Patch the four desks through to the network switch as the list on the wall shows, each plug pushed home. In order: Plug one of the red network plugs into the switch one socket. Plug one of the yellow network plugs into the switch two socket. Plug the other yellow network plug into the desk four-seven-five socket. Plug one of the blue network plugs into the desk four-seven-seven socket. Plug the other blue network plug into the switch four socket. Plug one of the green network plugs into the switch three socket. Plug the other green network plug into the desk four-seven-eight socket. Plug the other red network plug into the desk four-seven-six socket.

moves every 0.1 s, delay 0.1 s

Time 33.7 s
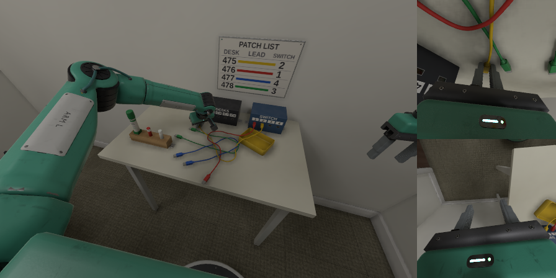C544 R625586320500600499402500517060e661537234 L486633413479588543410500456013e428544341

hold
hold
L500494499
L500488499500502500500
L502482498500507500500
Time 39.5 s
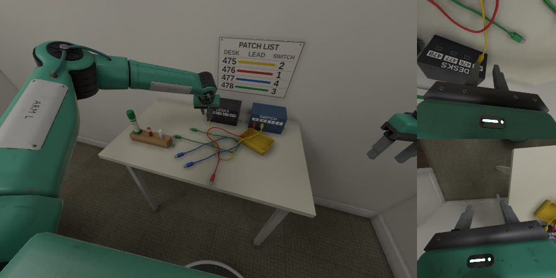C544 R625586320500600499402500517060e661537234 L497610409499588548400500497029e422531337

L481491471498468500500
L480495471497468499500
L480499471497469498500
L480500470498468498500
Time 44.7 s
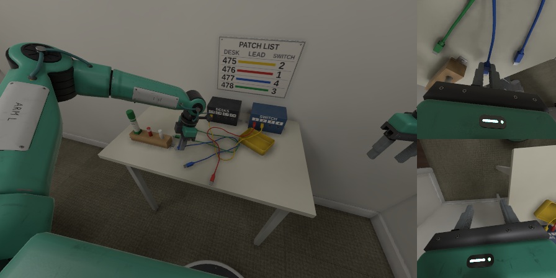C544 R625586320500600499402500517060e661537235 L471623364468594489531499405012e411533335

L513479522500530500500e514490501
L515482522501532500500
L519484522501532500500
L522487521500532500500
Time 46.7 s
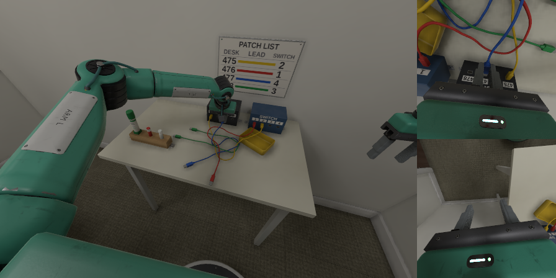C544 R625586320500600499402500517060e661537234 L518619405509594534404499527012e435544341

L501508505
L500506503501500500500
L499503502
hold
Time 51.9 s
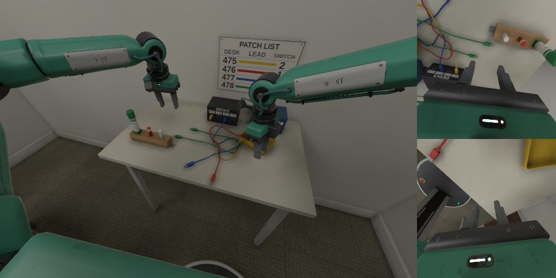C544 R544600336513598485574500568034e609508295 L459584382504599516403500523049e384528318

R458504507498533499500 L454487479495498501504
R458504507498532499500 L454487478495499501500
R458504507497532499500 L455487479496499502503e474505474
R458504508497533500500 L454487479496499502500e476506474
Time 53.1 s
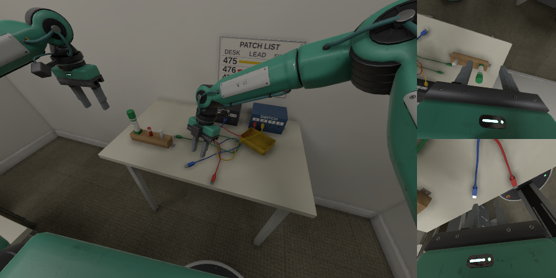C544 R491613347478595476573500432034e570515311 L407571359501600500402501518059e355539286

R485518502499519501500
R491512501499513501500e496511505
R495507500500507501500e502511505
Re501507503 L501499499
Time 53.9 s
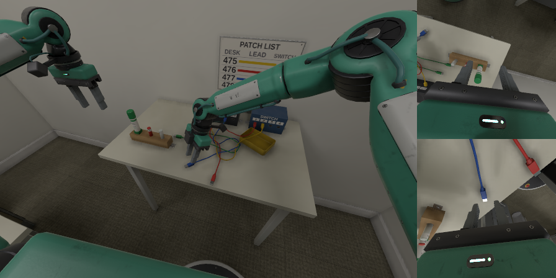C544 R484621348471594482552500414034e566520313 L406571358501600500402501518059e354540285

hold
hold
R502499498 L502499498
L503499498
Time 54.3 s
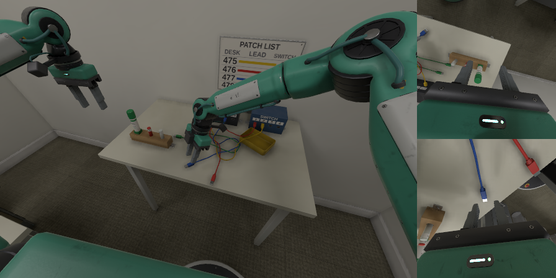C544 R484621348471594482552500414034e566520313 L406571358501600500402501518059e354540285

R502499499
hold
hold
R500504499500500500497
R499509500500501500493
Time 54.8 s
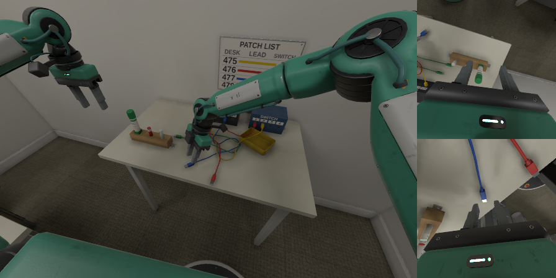C544 R485621348471594482552500414034e566520313 L407571358501600500402501518059e354540285

R498515501
R498518502501501500500e498518507
R499517501e502521508
R500513501e502518506
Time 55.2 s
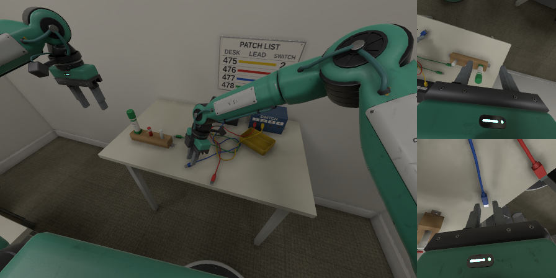C544 R484628349471594482551500414027e565525315 L407571358501600500402501518059e354540285

R500509500e502514504
R500504499e503510503
R501501499
R501500499
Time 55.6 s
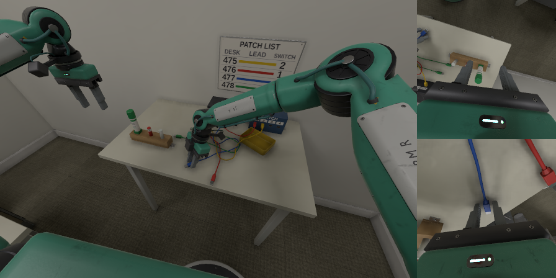C544 R483633349471594483551500414027e566530317 L407571358501600500402501518059e354540285

hold
R501499499500500500473
hold
hold
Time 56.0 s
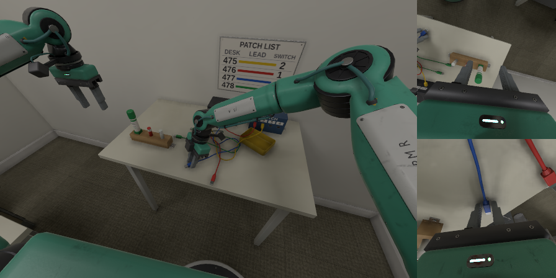C544 R483633349471594483551500414013e566531317 L407571358501600500402501518059e354540285

hold
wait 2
R501494499500499500500
R502487499500498500500
R505479500500493500500
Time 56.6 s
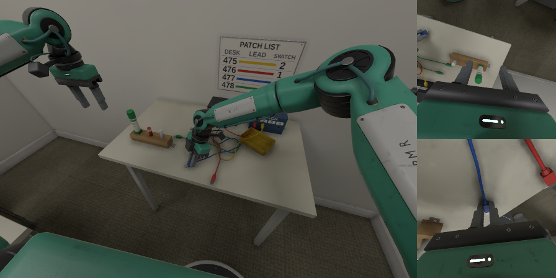C544 R483632349471594483551500414012e567530317 L407571358501600500402501518059e354540285

R508474501500488500500
R514473502500482501500
R518474504500476501500
R523476506500472500500
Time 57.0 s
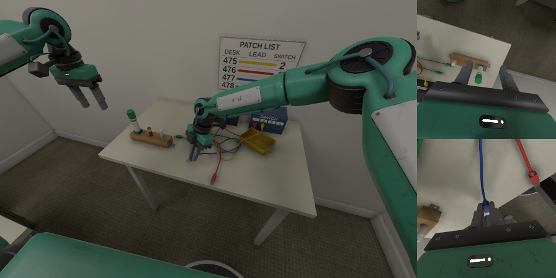C544 R487622350474594478566500425012e571528316 L407571358501600500402501518059e354540285

R525477506501469500500
R526478506501468500500
R527479507500468500500
R528481507500467500500
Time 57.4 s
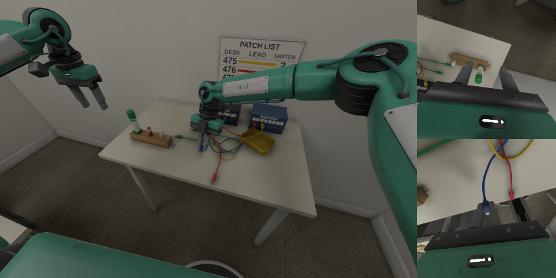C544 R497612353487594469592501462012e574528316 L407571358501600500402501518059e354540285

R528483508500467500500
R530486508501468500500
R531488508501468500500e501497499
R532490509500468500500e502498499
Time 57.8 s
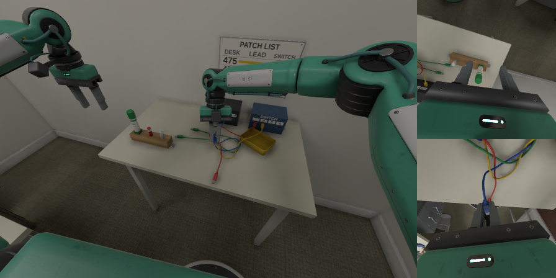C544 R510605357503594466599500511012e576529316 L407571358501600500402501518059e354540285

R533492510500467500500e505499499
R534494510500467500500e508498498
R533493510501467500500
R533492510501467500500
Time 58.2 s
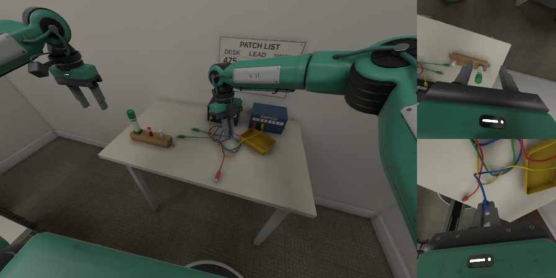C544 R524601362519594471582500557012e579527315 L407571358501600500402501518059e354540285

R532493510500468500500
R532495511500468500500
R532497511500468500500
R532499511501468500500e520496493
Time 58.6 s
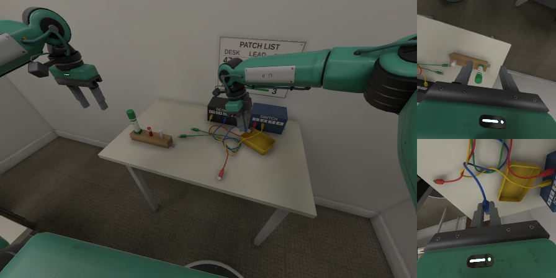C544 R538599367531594484545500589012e587525313 L407571358501600500402501518059e354540285

R532502511501467500500e522497492
R532505511500467500500e525502492
R532507511500468500500e527504491
R532508511500468500500e528505490
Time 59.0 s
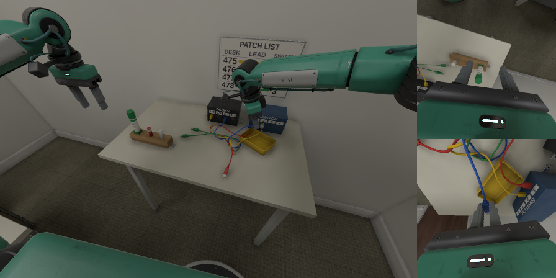C544 R552600373535594501496500600012e597523309 L407571358501600500402501518059e354540285

R531508511500468500500e529507489
R530509511501468501500e530509488
R530510510501468501500e530510487
R530511509500468500500
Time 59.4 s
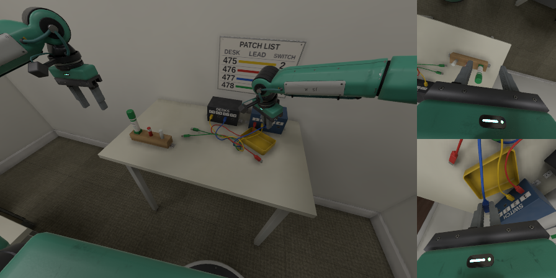C544 R566604379529594518449500586012e611526304 L407571358501600500402501518059e354540285

R529513509500467500500
R527515509501470500500
R524516509501473500500
R519516508500479500500
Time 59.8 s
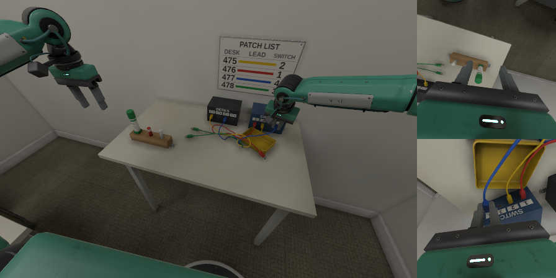C544 R578610383518594529415500552012e624532297 L407571358501600500402501518059e354540285

R515516508500485500500
R511516508500491500500
R507514508501495500500
R504512506
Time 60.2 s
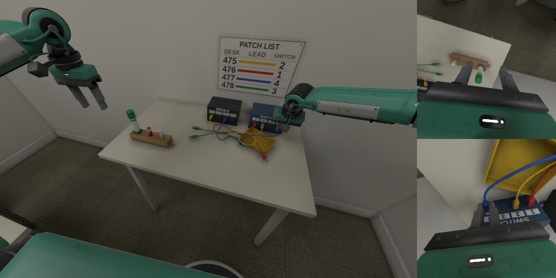C544 R585618387510594532405500530012e629538296 L407571358501600500402501518059e354540285

R502509505
R501506503
R501503502
hold
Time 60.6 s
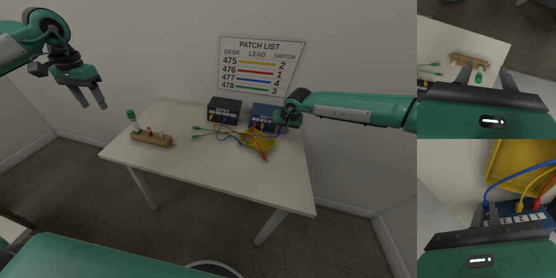C544 R586622390510594533404500528012e628541297 L407571358501600500402501518059e354540285

hold
hold
R503500501499499499500
R504501505
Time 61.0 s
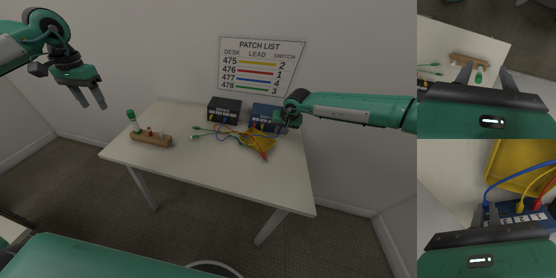C544 R586623391510594533404500528012e628542297 L407571358501600500402501518059e354540285

R504500507e493501506
R504500508
R503499508501500499500
R504500509502500499500
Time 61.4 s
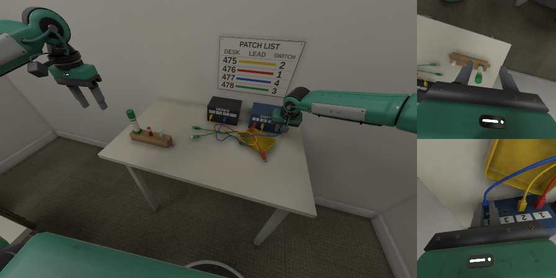C544 R587623394510594532404501527012e626542299 L407571358501600500402501518059e354540285

R505500510503500499500
R505501510503500499500
R505501511503500499500 L501499500
R505501510
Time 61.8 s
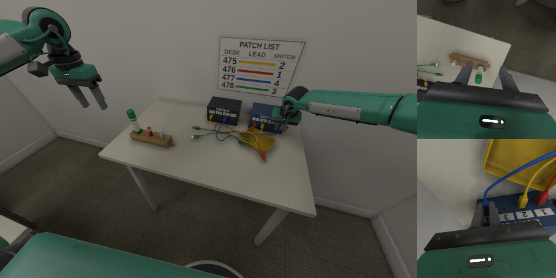C544 R588623397511593534404502527012e624543301 L407571359501600500402501518059e354540286

R505501511
R505501510504500499500
hold
hold
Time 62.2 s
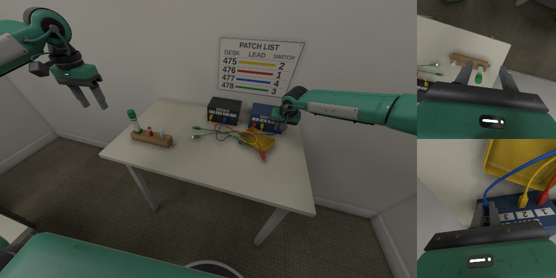C544 R588623398512594533404502528012e624544302 L407571359501600500402501518059e354540287

R504501507503500500500
R503500504502500500500
R502500501501500500500
R501499498500499500500
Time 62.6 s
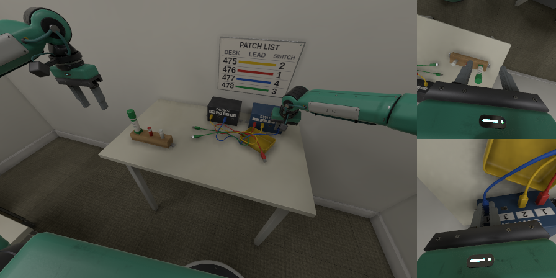C544 R588623397511594533404502528012e624543302 L407571359501600500402501518059e354540286

R501499498
R500499498
hold
hold
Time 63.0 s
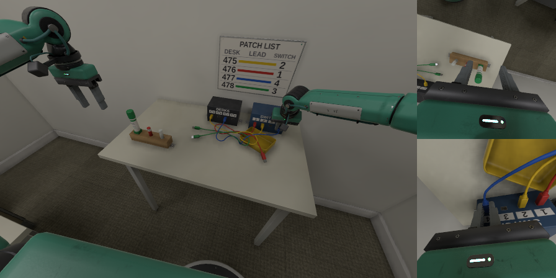C544 R588623396511594533404502527012e625543300 L407571358501600500402501518059e354540285

R500499498500500501514 L507503501500496500496
R500499497500500501496 L516508504500491499484
R500495496500500500500 L528515508502484498500
R500489495500500500504 L538520512503478497492e512491518
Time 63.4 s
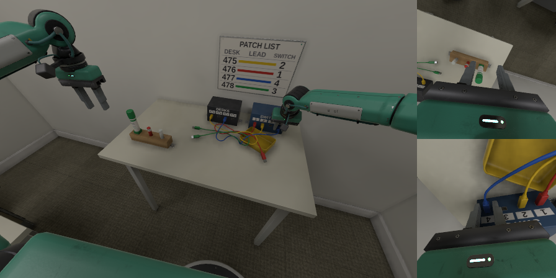C544 R588623396511594533404501527018e625543300 L410573360502600500401502511043e355539287

R501478489 L544523515503475496500e515490522
R503468482500499500513 L546522515504474496497e518490525
R509468476497499500500 L547521515505474496500e521492527
R514467473496499501506 L549521517505474496500e525491529
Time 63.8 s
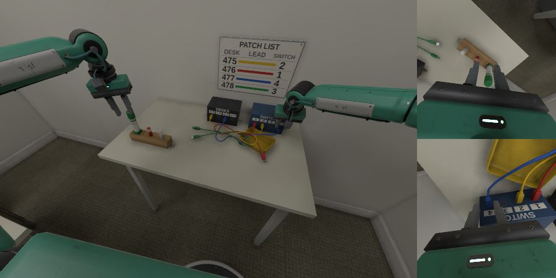C544 R588616392510594533404501527032e628538296 L427583366505600506403507475032e361536296

R519467469495499502500 L549520518505474497500e529490531
R522468465494499502504 L548518517505474498500e532490532
R524470462494498502500 L548518516506474498500e537491533
R525474460494498502504 L548519517506474499500
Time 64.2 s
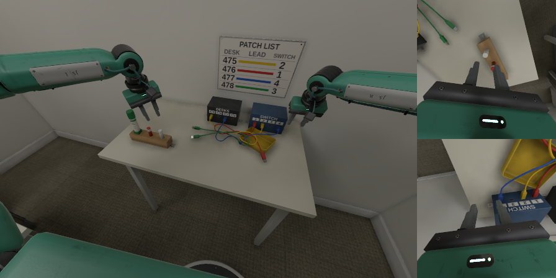C544 R595601379508596526403501525042e637531285 L448592375505599515421513440032e372531309

R527478457493498501500 L546520517506474499500
R528481457493498501504 L543520516506475500500
R528483456494498502500e520499464 L539523514506476500500
R528484455494499502504 L534524512505477500500
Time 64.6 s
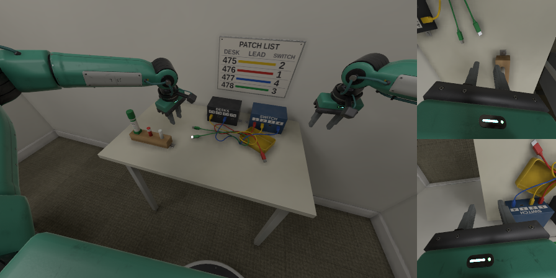C544 R607591361505598518402501522050e648530269 L468602382497597524450519416032e391529323

R528484454493499501500 L528526509505479501500
R527484456493498501503 L523527507504481501500
R527484457494498501500 L518524506503484501500e533508514
R526484458494499501500 L513519505503488501500
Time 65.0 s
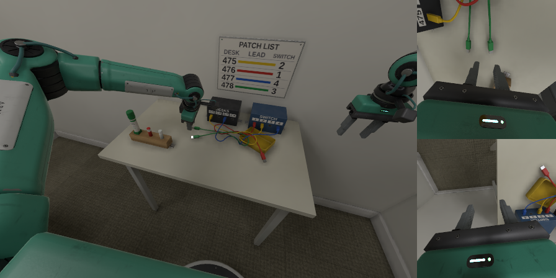C544 R619585342502600509402500520057e656532252 L481614387487595528479525405032e408532333

R522487464494499501500 L508512503502492500500
R517489471495499500503 L504507501501495500500
R511492481497499500500 L501503500
R506495489
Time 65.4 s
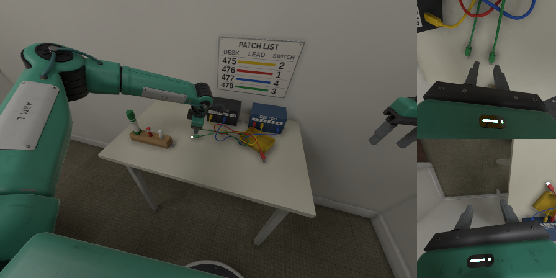C544 R629579327501600501402500518060e660536239 L485620389482594528492527404032e416534336

R502497494499500500500
hold
hold
hold
hold
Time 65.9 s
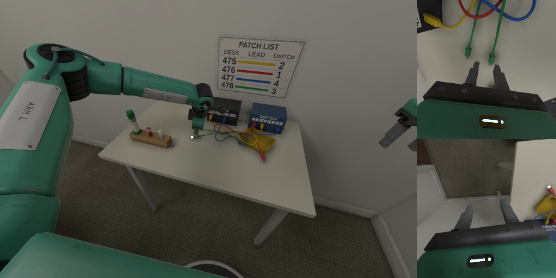C544 R631578324500600500402500517060e661537237 L485620389482594528492527404032e417534336

L498499499
R497499500 L497500500
Re498495503
hold
hold
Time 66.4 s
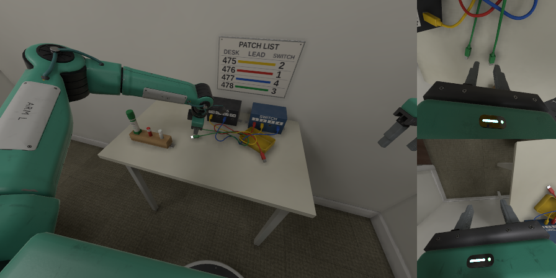C544 R631578324500600500402500517060e661536237 L485620390482594528492527404032e416534336

hold
L499503498500499500497
L499508498501499500494
L499514498501499501500
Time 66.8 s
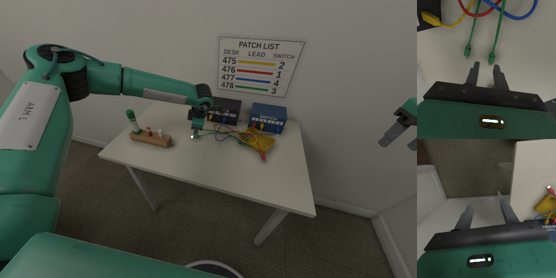C544 R631578324500600500402500517060e661536237 L485621389482594528493527404026e417534337

L499518498
L499517498500499501500
L499513499
L499508499
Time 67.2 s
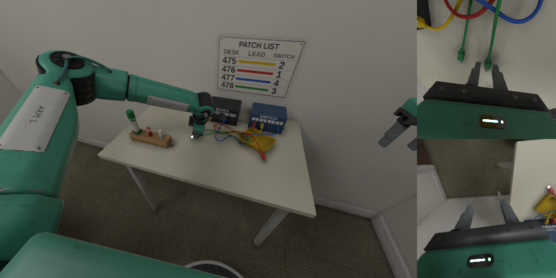C544 R631578324500600500402500517060e661536237 L485629389480594528493528404026e418538338

L499504499
hold
hold
L499500499500500500474
hold
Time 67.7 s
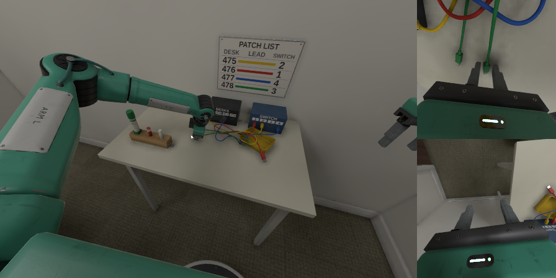C544 R631578324500600500402500517060e661536237 L485630389480594528493528404026e419539338

hold
hold
hold
hold
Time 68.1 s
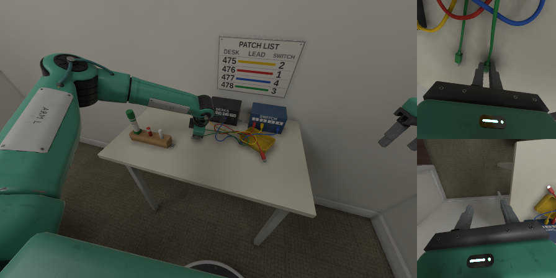C544 R631578324500600500402500517060e661536237 L485631389480594528493528404013e419539338

L500493500
L501487500500501500500
L505477499500505500500e502488498
L510469499499509501500e505483497
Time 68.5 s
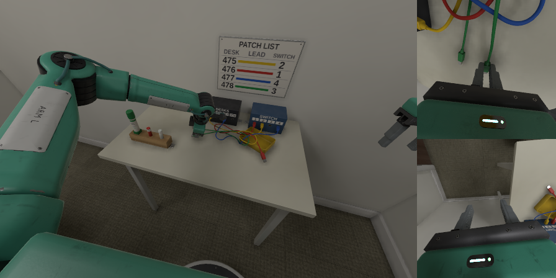C544 R631578324500600500402500517060e661536237 L485627389480594528492527404012e419538338

L517464500498513502500
L524464500498517503500
L531465500498521504500
L537467499498524505500
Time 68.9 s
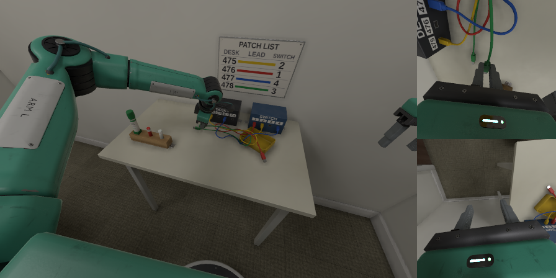C544 R631578324500600500402500517060e661536237 L495612389483594530469524408012e422531337

L541472499498524505500
L544477499499524505500
L546480499500525505500
L547483499500525505500
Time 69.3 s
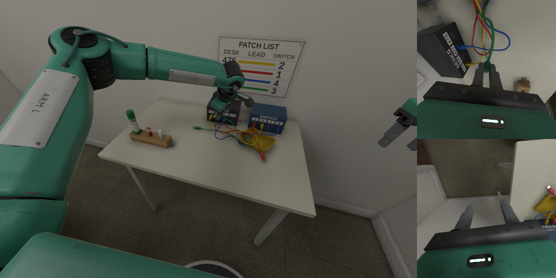C544 R631578324500600500402500517060e661536237 L514600390487594533436518425012e435527337

L549486499501525505500e541499498
L549490498501525505500
L548496498502525505500
L548501499503525505500
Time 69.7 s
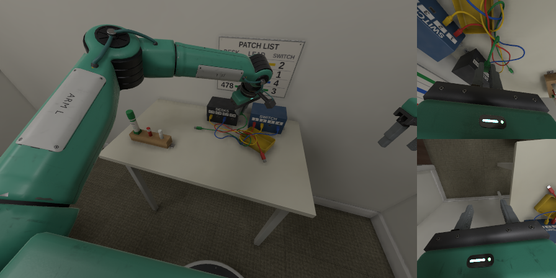C544 R631578324500600500402500517060e660536237 L536595390493593537411511456012e452526337

L548507499503525504500
L548511499503525504500
L544516500504524504500
L541519501504524503500
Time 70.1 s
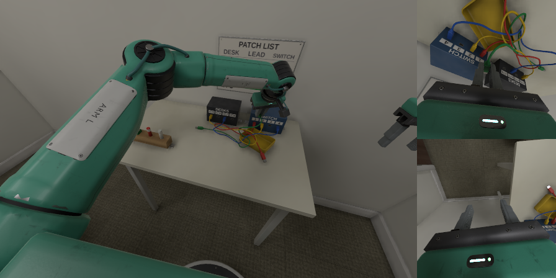C544 R630578324500600500402500517060e660536237 L558599390501591542400505493012e468532335

L532522502504520502500
L525524503503517502500
L517524503503513501500
L510523502502508500500
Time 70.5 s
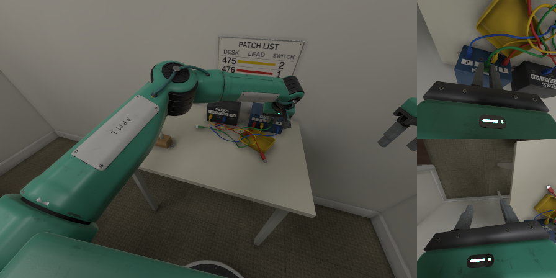C544 R630578324500600500402500517060e660535237 L572610392510589544402500522012e480542334

L504520501501504500500
L501517500
L499514500
L499511500
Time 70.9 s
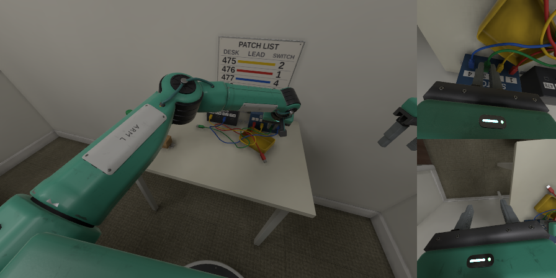C544 R630578324500600500402500517060e660535237 L574619393512588545404500528012e482548333

L499507500
L499503499
hold
hold
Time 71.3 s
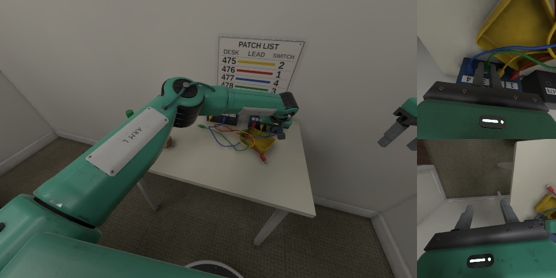C544 R630578324500600500402500517060e660535237 L574622393512588545404500527012e483551333

L498499499
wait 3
L500500502501501500500
L500501505
L501501507501501499500
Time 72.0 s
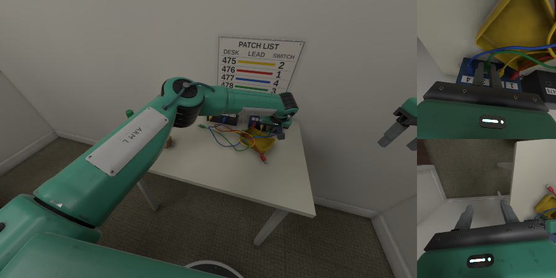C544 R630578324500600500402500517060e660535237 L574622393513588545404499528012e483551333

L502500508
L502500508
L502500509501500500500
L502500511503500499500
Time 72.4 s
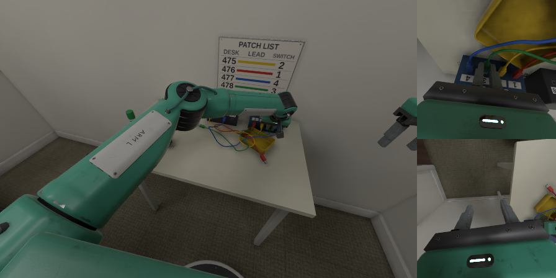C544 R630578324500600500402500517060e660535237 L575623397513588546404500529012e485553333

L503500513504500498500
L503500515
L503500514504500498500
hold
